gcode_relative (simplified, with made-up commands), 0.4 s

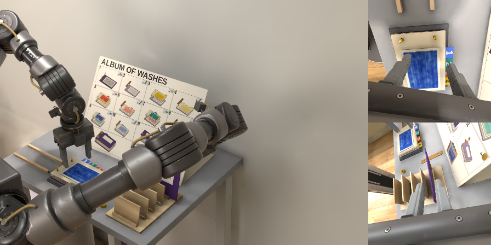R 585 -209 154, -29 67 -68, 96 15 -25, 20. L 432 82 66, 1 5 -100, 99 -14 0, 66. Camera -325 -1206 1136, 57 61 -54, 72 -69 -2

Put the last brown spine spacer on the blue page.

T2 G91 G1 X46.2 Y-68.8 Z-3.5 A5.5 B-1.6 C-35.3 S26.4
